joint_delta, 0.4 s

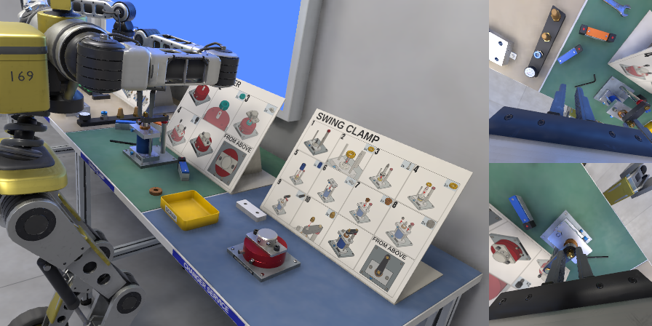R joints 86 -2 -88 103 87 -93 -136, 292 93 152, 0 0 -100, -88 48 0, 21. L joints 128 82 -122 131 -82 92 -113, 310 319 198, 0 0 -100, 34 -94 -1, 19. Torso joints 364. Base. Camera -252 -1067 567, 58 71 -40, 80 -58 12

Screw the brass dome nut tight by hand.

R506500495500504507500479 L499500500500499499500500 B500500500
